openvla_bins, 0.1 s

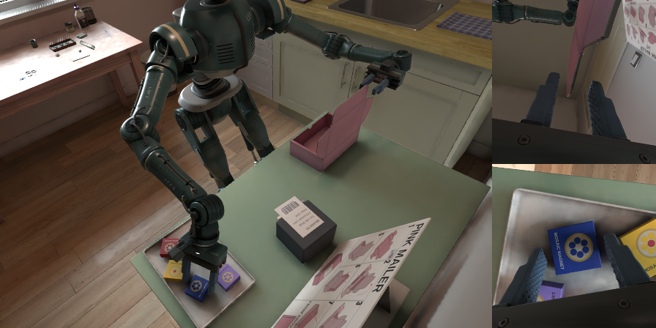R -118 296 775, -15 92 36, -90 -27 34, 63. L 383 -237 972, -71 54 -46, 70 49 -52, 32. Base. Camera 783, -7 -70 -71

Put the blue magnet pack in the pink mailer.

128 129 128 128 128 128 147 127 129 128 128 128 128 75 128 128 128
